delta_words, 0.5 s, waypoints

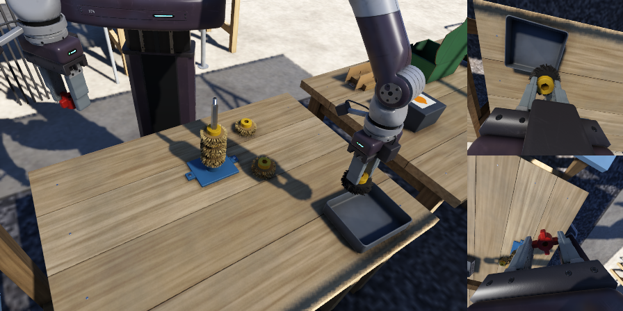R -293 363 497, 0 100 0, -90 0 44, 49. L 323 498 455, 4 100 -4, -86 1 -52, 32. Base. Camera 1414, 5 71 70, 100 -7 0

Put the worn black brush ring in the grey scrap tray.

R right 0 tipaway 0 close 9 L right 32 down 47 near 13 tipnear 1 tipright 1 close 9 B500500500
